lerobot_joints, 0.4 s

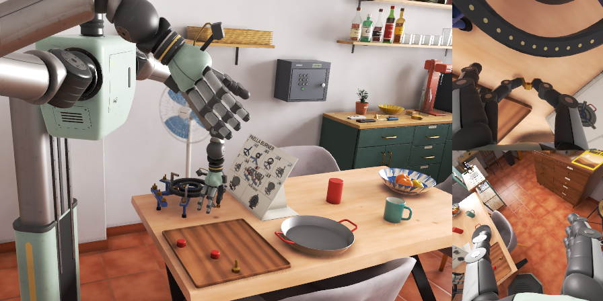R joints 53 103 -16 131 -67 4 -131, 496 -411 642, 79 9 -60, -4 -98 -19, 126, tips 0 -75 145, 23 74 147, 0 74 147, -23 74 147. L joints 59 71 -104 96 -45 -17 -10, 381 452 58, 5 3 -100, 51 86 5, 16, tips 0 17 144, 23 -81 143, 0 -16 146, -23 -80 144. Torso joints 885. Base. Camera 538 -1171 789, -7 95 -29, 99 10 6
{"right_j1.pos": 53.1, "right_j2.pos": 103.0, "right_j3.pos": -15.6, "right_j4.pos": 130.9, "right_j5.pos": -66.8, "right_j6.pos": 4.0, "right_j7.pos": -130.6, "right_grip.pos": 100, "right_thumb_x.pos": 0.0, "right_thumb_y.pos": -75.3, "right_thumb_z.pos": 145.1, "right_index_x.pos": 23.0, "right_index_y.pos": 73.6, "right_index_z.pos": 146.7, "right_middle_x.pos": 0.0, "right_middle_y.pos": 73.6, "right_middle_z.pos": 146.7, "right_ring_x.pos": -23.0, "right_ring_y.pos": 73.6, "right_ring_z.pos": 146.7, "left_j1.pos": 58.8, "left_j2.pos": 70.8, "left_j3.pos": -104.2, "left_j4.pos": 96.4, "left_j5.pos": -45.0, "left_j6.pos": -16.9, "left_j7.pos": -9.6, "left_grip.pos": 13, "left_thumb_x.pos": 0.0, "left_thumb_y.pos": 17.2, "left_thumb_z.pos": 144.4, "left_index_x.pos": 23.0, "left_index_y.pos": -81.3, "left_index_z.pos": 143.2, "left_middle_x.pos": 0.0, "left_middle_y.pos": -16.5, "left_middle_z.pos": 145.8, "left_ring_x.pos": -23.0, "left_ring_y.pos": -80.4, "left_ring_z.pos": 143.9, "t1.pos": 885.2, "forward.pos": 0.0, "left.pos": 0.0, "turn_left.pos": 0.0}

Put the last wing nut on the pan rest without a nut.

{"right_j1.pos": 53.2, "right_j2.pos": 103.1, "right_j3.pos": -15.7, "right_j4.pos": 131.0, "right_j5.pos": -66.7, "right_j6.pos": 4.1, "right_j7.pos": -130.6, "right_grip.pos": 100, "right_thumb_x.pos": 0.0, "right_thumb_y.pos": -75.3, "right_thumb_z.pos": 145.1, "right_index_x.pos": 23.0, "right_index_y.pos": 73.6, "right_index_z.pos": 146.8, "right_middle_x.pos": 0.0, "right_middle_y.pos": 73.6, "right_middle_z.pos": 146.8, "right_ring_x.pos": -23.0, "right_ring_y.pos": 73.6, "right_ring_z.pos": 146.8, "left_j1.pos": 60.0, "left_j2.pos": 67.3, "left_j3.pos": -104.5, "left_j4.pos": 101.5, "left_j5.pos": -45.2, "left_j6.pos": -27.7, "left_j7.pos": -15.3, "left_grip.pos": 1, "left_thumb_x.pos": 0.0, "left_thumb_y.pos": 13.5, "left_thumb_z.pos": 143.2, "left_index_x.pos": 23.0, "left_index_y.pos": -80.5, "left_index_z.pos": 144.2, "left_middle_x.pos": 0.0, "left_middle_y.pos": -11.3, "left_middle_z.pos": 144.2, "left_ring_x.pos": -23.0, "left_ring_y.pos": -80.9, "left_ring_z.pos": 143.8, "t1.pos": 885.2, "forward.pos": 0.0, "left.pos": 0.0, "turn_left.pos": 0.0}
